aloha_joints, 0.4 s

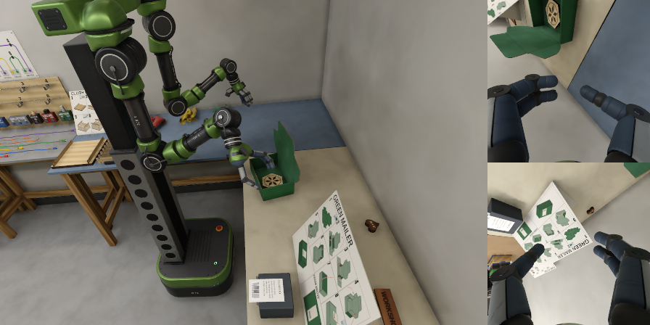R joints 4 -7 130 -43 -103 -56, 491 -345 325, 66 -22 -72, 55 80 26, 76, tips 0 -47 146, 12 46 147, -12 46 147. L joints 31 -10 125 6 -101 -90, 438 304 260, 50 -53 -68, -20 69 -69, 30, tips 0 24 130, 12 -23 130, -12 -23 130. Torso joints 833. Base. Camera 499 -1074 992, -7 77 -63, 100 2 -10
[0.537, -0.167, 2.179, 0.105, -1.765, -1.565, 0.24, 0.000, 0.024, 0.130, 0.012, -0.023, 0.130, -0.012, -0.023, 0.130, 0.061, -0.116, 2.266, -0.758, -1.800, -0.986, 0.60, 0.000, -0.047, 0.146, 0.012, 0.046, 0.147, -0.012, 0.046, 0.147, 0.833, 0.000, 0.000, 0.000]

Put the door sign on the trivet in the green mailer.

[0.526, -0.170, 2.187, 0.099, -1.767, -1.555, 0.24, 0.000, 0.024, 0.130, 0.012, -0.022, 0.130, -0.012, -0.022, 0.130, 0.073, -0.117, 2.265, -0.751, -1.792, -0.991, 0.60, 0.000, -0.047, 0.146, 0.012, 0.046, 0.146, -0.012, 0.046, 0.146, 0.833, 0.000, -0.019, 0.032]
